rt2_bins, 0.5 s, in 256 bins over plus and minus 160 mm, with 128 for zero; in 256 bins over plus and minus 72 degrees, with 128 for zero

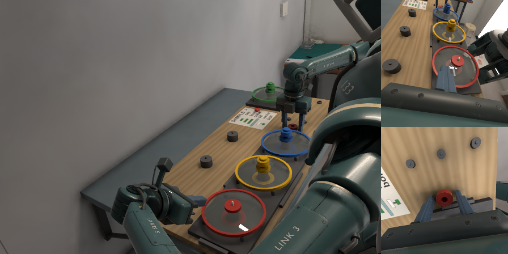R 351 -316 889, 0 -1 -100, -100 5 0, 49. L 382 232 958, -18 -82 -54, -98 21 0, 0. Base. Camera 17 674 1478, 56 -68 -48, -81 -58 -12

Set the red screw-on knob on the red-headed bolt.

0 128 128 128 128 128 128 255 128 128 128 128 128 128 255 128 128 128
